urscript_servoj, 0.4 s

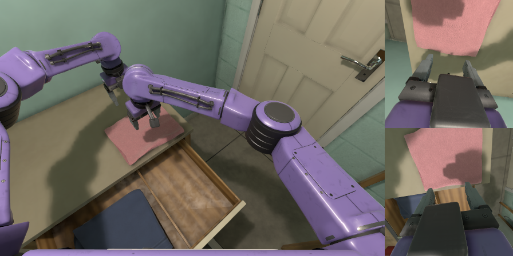R joints 84 -10 92 59 -75 -94 58, 530 167 986, 17 14 -97, 64 -77 0, 76. L joints 108 25 45 57 -30 -84 -97, 646 266 984, 0 0 -100, -64 77 0, 76. Torso joints 809. Base. Head 0 55. Camera 122 0 1514, 57 0 -82, 0 -100 0
servoj([1.4613, -0.1802, 1.6095, 1.0278, -1.3139, -1.6360, 1.0169]) # right
rq_move(48) # right
servoj([1.8844, 0.4343, 0.7875, 0.9954, -0.5251, -1.4582, -1.6891]) # left
rq_move(49) # left
set_torso([0.809])
set_base([0.000, 0.000, 0.0000])
set_head([0.0016, 0.9593])

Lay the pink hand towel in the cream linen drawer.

servoj([1.4567, -0.1805, 1.5944, 1.0265, -1.3183, -1.6174, 1.0112]) # right
servoj([1.8779, 0.4324, 0.7803, 0.9964, -0.5274, -1.4434, -1.6953]) # left
set_torso([0.768])
set_base([0.000, 0.000, -0.0004])
